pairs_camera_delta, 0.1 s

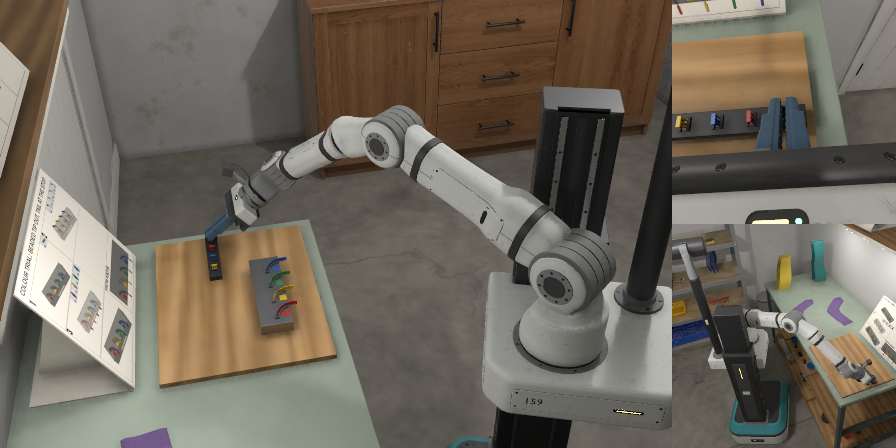R -287 21 1817, -74 63 25, -20 -56 81, 4. Base. Camera 1877, -4 -82 -57

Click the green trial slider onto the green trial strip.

position x=+11 y=-9 z=-14 rotation rx=+0.1 ry=-0.7 rz=+0.1 grip=-4 | base forward=+0 left=+0 turn_left=+0.0
